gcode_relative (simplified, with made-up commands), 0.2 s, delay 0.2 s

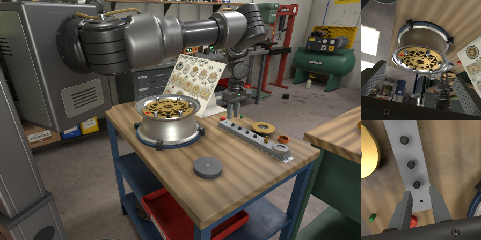R 595 -422 77, 0 0 -100, -87 49 0, 28. L 536 109 307, -21 -60 -77, 95 -33 0, 110. Base. Camera -295 -621 477, 80 42 -43, 46 -89 -1

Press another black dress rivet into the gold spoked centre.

T1 G91 G1 X0.8 Y-0.4 Z-0.5
